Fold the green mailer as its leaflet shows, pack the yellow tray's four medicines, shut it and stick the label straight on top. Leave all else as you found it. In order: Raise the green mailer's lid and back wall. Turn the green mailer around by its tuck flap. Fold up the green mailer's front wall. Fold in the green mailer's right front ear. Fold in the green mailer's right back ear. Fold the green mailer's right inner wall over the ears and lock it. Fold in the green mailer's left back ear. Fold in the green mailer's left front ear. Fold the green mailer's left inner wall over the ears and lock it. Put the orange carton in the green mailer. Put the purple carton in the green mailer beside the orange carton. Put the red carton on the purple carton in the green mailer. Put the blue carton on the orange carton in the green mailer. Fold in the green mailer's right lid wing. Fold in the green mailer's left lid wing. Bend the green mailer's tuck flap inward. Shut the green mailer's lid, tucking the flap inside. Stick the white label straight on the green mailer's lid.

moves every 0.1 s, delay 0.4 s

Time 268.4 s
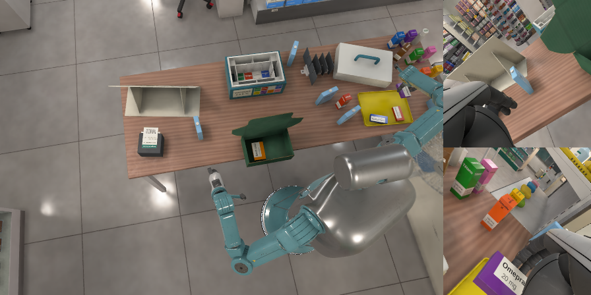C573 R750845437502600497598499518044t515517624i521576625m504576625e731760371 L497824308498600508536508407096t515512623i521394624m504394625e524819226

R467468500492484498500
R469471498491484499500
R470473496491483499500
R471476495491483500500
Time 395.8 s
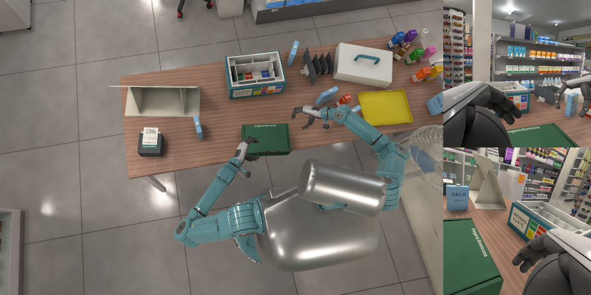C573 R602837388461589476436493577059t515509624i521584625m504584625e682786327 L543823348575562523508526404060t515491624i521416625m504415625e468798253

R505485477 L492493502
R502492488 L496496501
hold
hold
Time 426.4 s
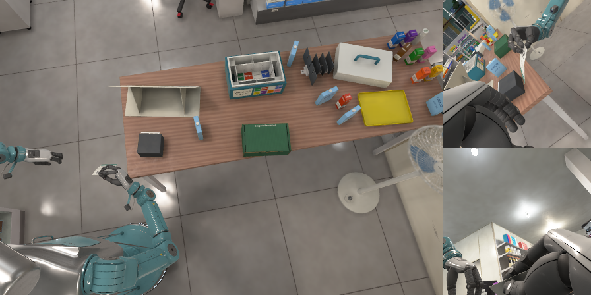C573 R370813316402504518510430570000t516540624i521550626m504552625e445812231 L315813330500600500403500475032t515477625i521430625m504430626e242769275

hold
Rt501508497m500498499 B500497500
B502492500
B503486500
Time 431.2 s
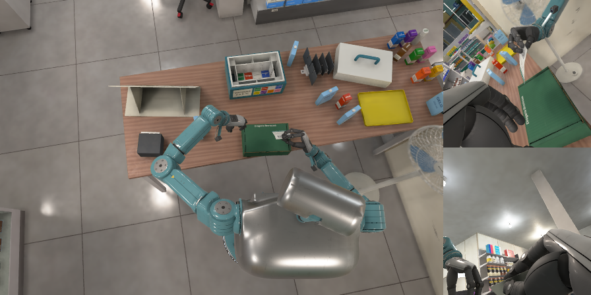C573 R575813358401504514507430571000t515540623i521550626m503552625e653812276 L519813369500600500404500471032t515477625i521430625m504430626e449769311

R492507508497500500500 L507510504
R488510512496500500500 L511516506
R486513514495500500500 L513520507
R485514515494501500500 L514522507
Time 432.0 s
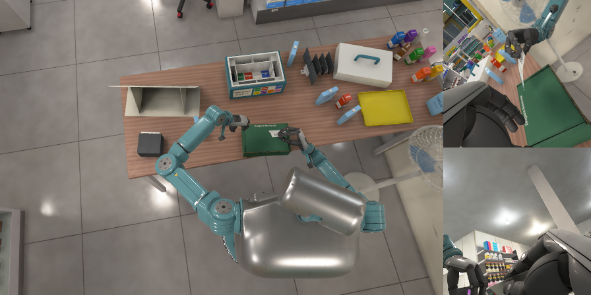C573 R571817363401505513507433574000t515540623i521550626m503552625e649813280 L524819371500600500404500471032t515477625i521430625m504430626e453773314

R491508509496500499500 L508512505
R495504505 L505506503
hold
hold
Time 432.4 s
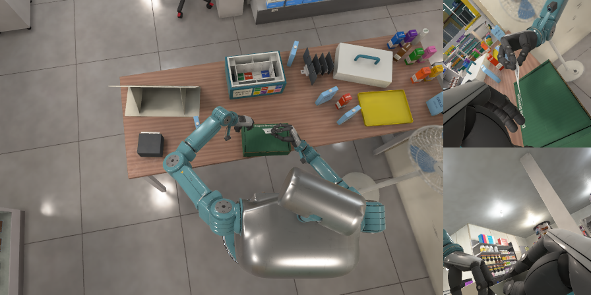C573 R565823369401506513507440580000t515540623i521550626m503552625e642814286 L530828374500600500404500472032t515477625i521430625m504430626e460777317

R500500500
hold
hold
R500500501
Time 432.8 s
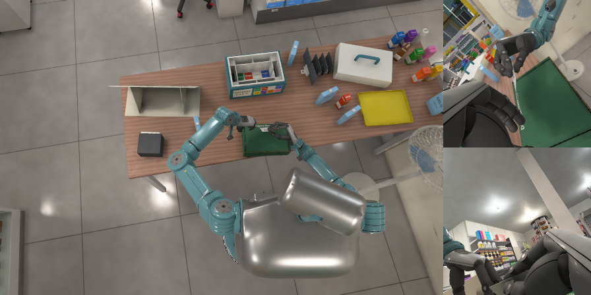C573 R562825372401507513507443582000t515540623i521550626m503552625e640813289 L532831376500600500404500472032t515477625i521430625m504430626e462779318

hold
hold
hold
R500502501500501501500
R500505501
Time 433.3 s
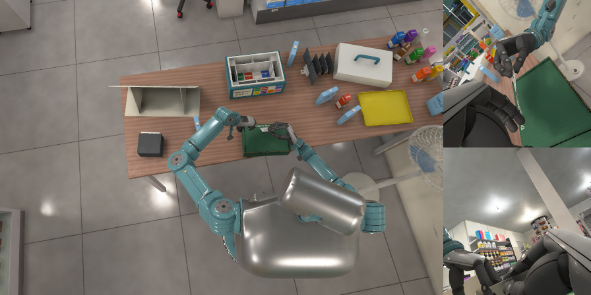C573 R562825372401507513507443582000t515540623i521550626m503552625e640813289 L532831376500600500404500472032t515477625i521430625m504430626e462779318

R500509501500501500500
R500510501500501500500
R500511500499501500500
R500511499497501500500
R500510496495501500500
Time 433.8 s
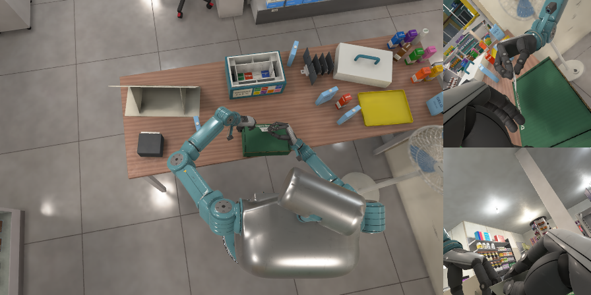C573 R562826372401506514508443582000t515540623i521550626m503552625e638814289 L532831376500600500404500472032t515477625i521430625m504430626e462779318

R500509493493500500500
R501509492492500500500t501508498m501497499
R501508493491500500500
R500509494490500500500
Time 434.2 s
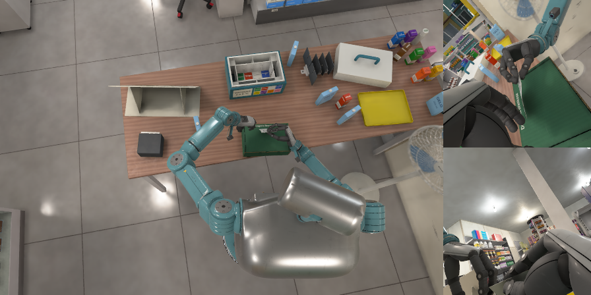C573 R562831372401507515509445583000t515540623i521550626m503552625e636814289 L532831376500600500404500472032t515477625i521430625m504430626e462779318

R500509495489500499500m500497498
R500510497488500499500
R500510497487500500500
R500509499489500500500
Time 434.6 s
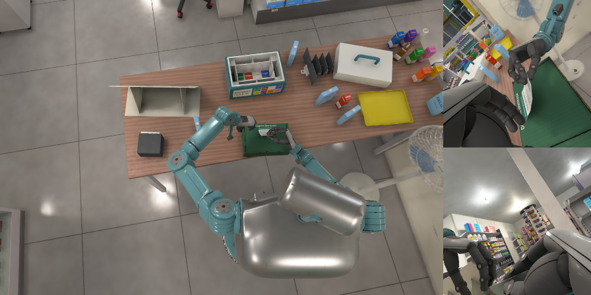C573 R562835369401508514509456589000t515540624i521550626m504552625e638815286 L532831376500600500404500472032t515477625i521430625m504430626e462779318

R500507499492500499500
hold
R501501500499500500500
hold
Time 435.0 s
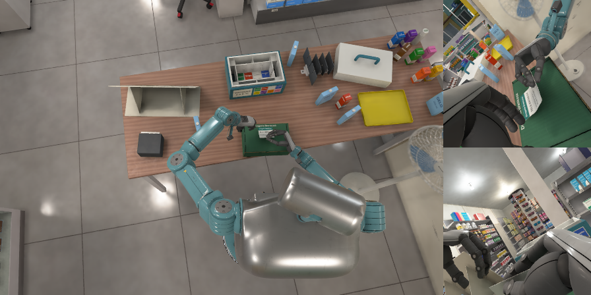C573 R562839367401511513509473596000t515540624i521550626m504552625e641814284 L532831376500600500404500472032t515477625i521430625m504430626e462779318

hold
L509504502
L519508504
L527510506
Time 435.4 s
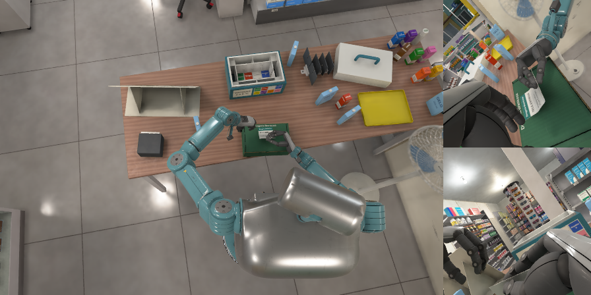C573 R562840367401512512509478597000t515540624i521550626m504552625e643814284 L532831376500600500404500472032t515477625i521430625m504430626e462779318

L531511507
L532512508
L531512508
L531513507
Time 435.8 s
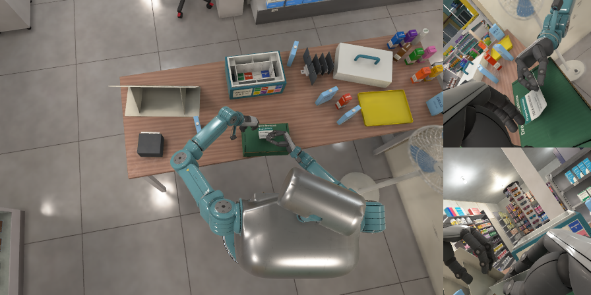C573 R562840367401512512509478597000t515540624i521550626m504552625e643814284 L538834377500600500404500472032t515477625i521430625m504430626e465780319

L529514506
L523516504
L516518502
L510518500
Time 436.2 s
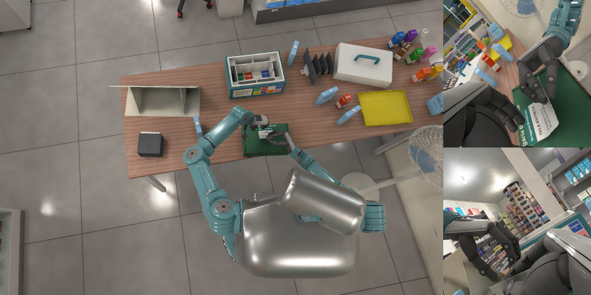C573 R562840367401512512509478597000t515540624i521550626m504552625e643814284 L551839380500600499404500472032t515477625i521430625m504430626e477783324

L505516500
L502513500
L501510500
L500507500
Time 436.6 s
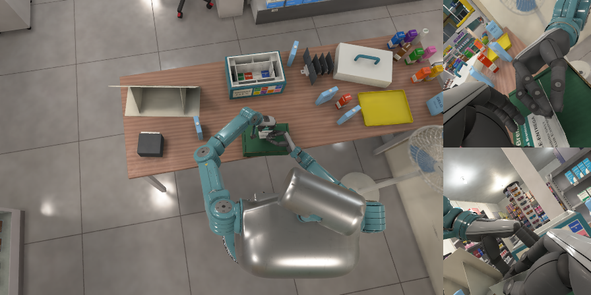C573 R562840367401512512509478597000t515540624i521550626m504552625e643814284 L560846382500600500404500472032t515477625i521430625m504430626e488786326

L500507499m500499500e500499501
Lt500499500e500499501
L499507499t500498500m500498500
Rt503508497
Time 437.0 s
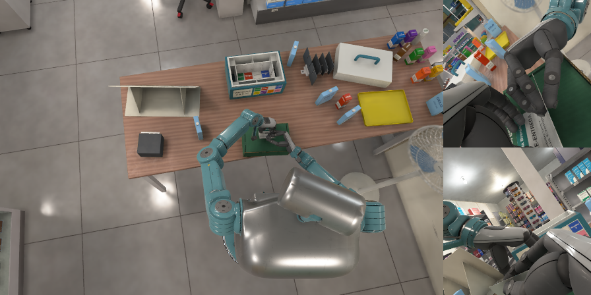C573 R562840367401512512509478597000t515540624i521550626m504552625e643814284 L561850382500600500404500472032t515478625i521430625m504431625e491788325

Lm500497500
Rt502506498i500494498m500497499 Lt500497499
Rt500502500i500498500m500499500 Lm500498501
Rt500499500i500501500m500501500
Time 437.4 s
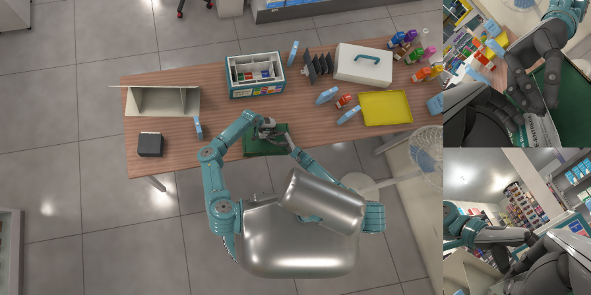C573 R562840367401512512509478597000t515540624i521550626m504553625e643814284 L561850382500600500404500472033t515478625i521430625m504431625e491787326

Rt500499500m500501500 Lm500498501
Rt500498500i500505501m500502500 Lt500493499i500503500m500501500
Rt500498500i500505501m500503500 Lt501487498i500507499m500502500
Rt500494500i500511501m500506500 Lt501485497i500509498m500504499
Rt501487500i500517500m500511500 Lt501491498i500507498
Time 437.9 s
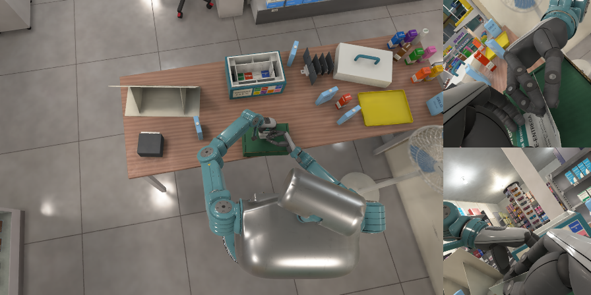C573 R562840367401512512509477597000t515539624i521550625m504554626e643814284 L561850382500600500404501472032t515477624i521430625m504430625e491787326

Rt501485500i500514499 Lt499510502i500495501m500498501
Rt501487500 Li500490502m500496502
Rt502490500 Lt499513503i500489503m500495503
Rt504492500m500503500 Lt499511502i500490502
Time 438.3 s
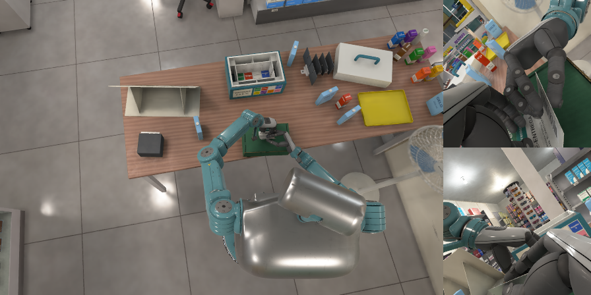C573 R562840367401512512509478597007t514535624i521555626m504558626e643814284 L562851382501600500404501472016t516465622i521437624m504432624e491787326

Lt498510501m500496502
Rt505496501 Lt498509501i500493501m499496502
Rt506497501m500502500 Lt499508501m499496502
R500499498t506498502 Lt499506501m499495502
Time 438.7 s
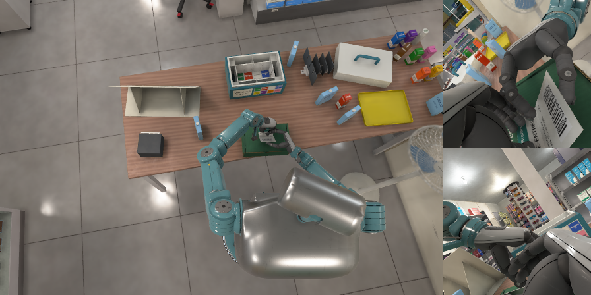C573 R562841367402512512509477597028t512523623i521566625m504565625e643814284 L561850382501600500404501472026t516472624i521432625m504431625e491787326

R500500496t506499501 Li501496501
R501499493t506499501 Lt499504501
R502499490t506498501m500499500 Lt499503501
R504497488 Lt499502500i500498500
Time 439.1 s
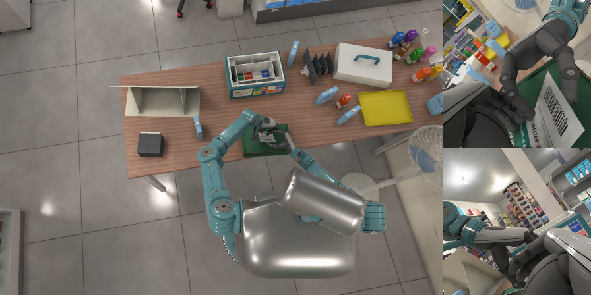C573 R562840367402512512509477597030t513522623i521566625m504567625e643814284 L561850382501600500404501472034t515479624i521428626m504431625e491787326

R506498488t500501500 Lt498501500i500499500m500496501
R508497487t497505500 Lt498501500i500501500
R511495486 Lt498500500i500501500
R517491484t498504500 Lt497499499i500502499
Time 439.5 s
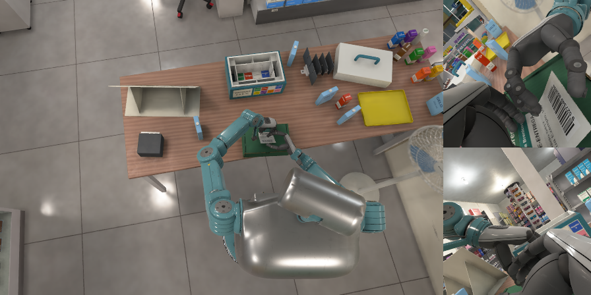C573 R563840364401512512509477597030t518522625i521566625m504567625e644814282 L561850382501600500404501472037t516480625i521426626m504429626e491787326

R522488482
R525486482 Lt497498499i500503499
R525486483
R521489486 Lt498497500
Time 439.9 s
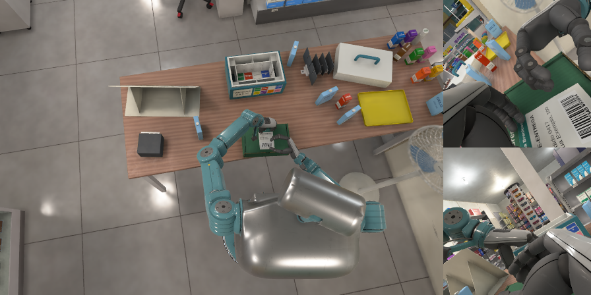C573 R567838358401512512509478597026t516526625i521566625m504567625e649814276 L561850382501600500404501472037t516480625i521426626m504429625e491787326

R515492490
R508496495 Lm501497502
R503499499 Lt498497500
Lt498497500
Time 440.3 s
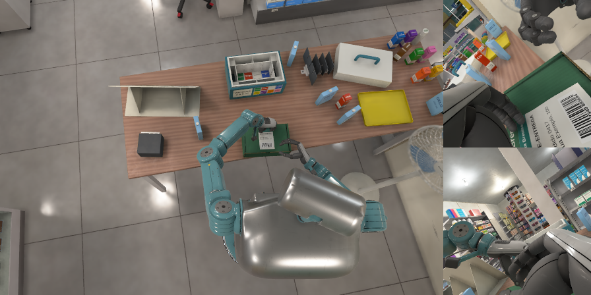C573 R577832350402513512509478597024t515527625i521566625m504567625e660810267 L561850382501600500404501472035t515479624i521429625m504429625e491787326

Lt498497500m500498501
L498506499t498497500
L498503499t499497500
L499499498t499497500m500499501
L499494495
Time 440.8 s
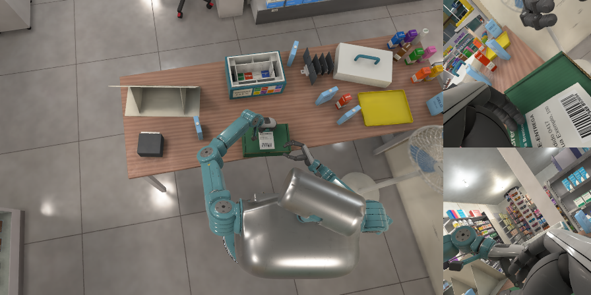C573 R580830348401512512509478597024t515527625i521566625m504567625e664808264 L561850382501600501404501472034t515478624i521429625m505429625e491787326

L500490491t501501500m499501501
L500492483m500502500
L501497477t501502500m500502499
L500503479
L500506485
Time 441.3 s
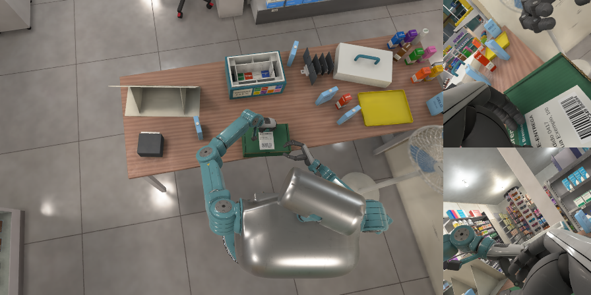C573 R580830348401512512509478597024t515527625i521566625m504567625e664808264 L561849381500600500404500472031t514475625i521429625m505427626e489787326

L501509491
L500510497
L500509500
L500506500
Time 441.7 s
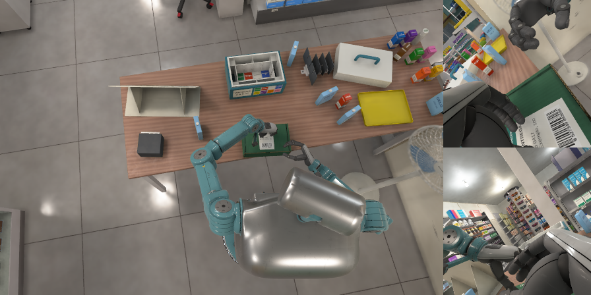C573 R580830348401512512509478597024t515527625i521566625m504567625e664808264 L561848373500600500404500472032t514476625i521429625m504429626e483788323

L499506500
Lt501500500
hold
Lt501499500
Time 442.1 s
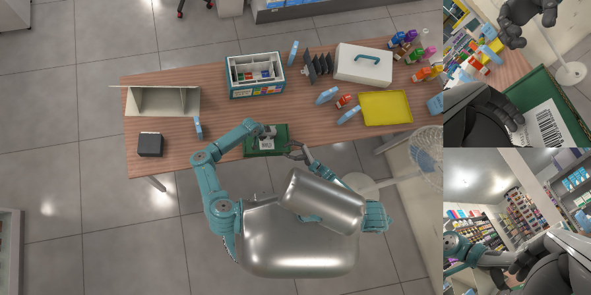C573 R580830348401512512509478597024t515527625i521566625m504567625e664808264 L561851371500600500404500472032t515477625i521429625m504430625e483789322

L499503499m499498501
L499499499
L499493497
L500488494
L500491486
L501497479m501501500
